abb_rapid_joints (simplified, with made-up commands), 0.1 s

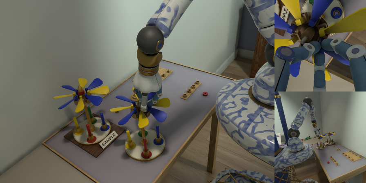R joints -12 30 54 113 -43 51 -94, 340 336 221, 17 0 -98, -98 -6 -17, 6, tips 0 -8 146, 12 4 146, -11 5 147. Torso joints 562. Base. Camera -152 776 761, 62 -52 -59, -69 -71 -10
MoveAbsJ [-11.8,29.9,53.5,113.4,-43.4,51.0,-94.3], v10, fine, tool0;
g_MoveTo 5.8;
Set_thumb [0.0,-8.3,146.0];
Set_index [11.8,4.2,146.4];
Set_middle [-11.0,4.6,146.7];
Set_torso [561.8];
Set_base [0.0,0.0,0.0];

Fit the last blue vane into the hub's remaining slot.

MoveAbsJ [-11.6,28.8,53.7,114.6,-44.0,49.8,-94.0], v50, fine, tool0;
g_MoveTo 13.8;
Set_thumb [0.0,-15.3,146.0];
Set_index [15.8,7.2,146.4];
Set_middle [-15.0,7.6,146.7];
Set_base [0.1,-0.1,0.0];
